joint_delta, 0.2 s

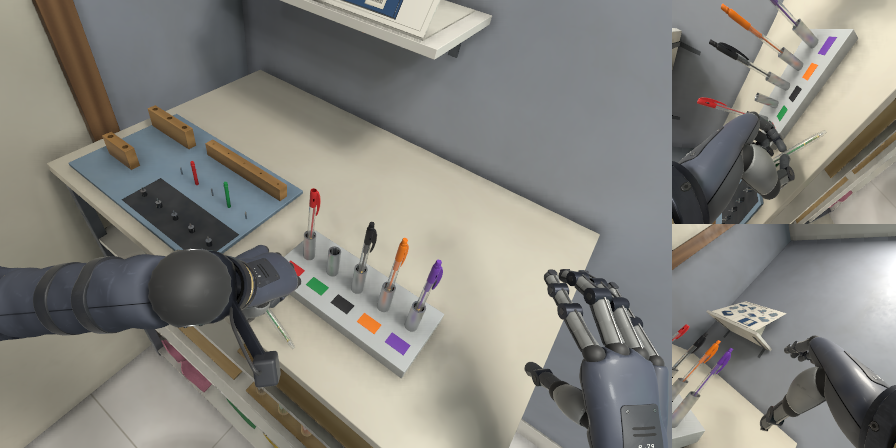R joints 11 61 -39 94 25 38 30, 541 -253 181, 67 61 -42, 31 28 91, 96, tips 15 -12 123, 21 106 124, 4 106 125, -13 107 122, -28 104 102. L joints 12 13 -52 114 -18 -93 35, 424 60 38, 4 28 -96, -99 16 1, 0, tips 18 -35 106, 19 -54 107, 7 -44 65, -10 -42 57, -22 -41 52. Torso joints 816. Base. Camera 214 -182 553, 58 38 -72, 61 -79 8

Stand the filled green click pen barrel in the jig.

Rt500500500i500500500m500500500r500500500l500500500 L506492490495486484494501t500498499i501503499m500500500r500500500l501500501 B500500500
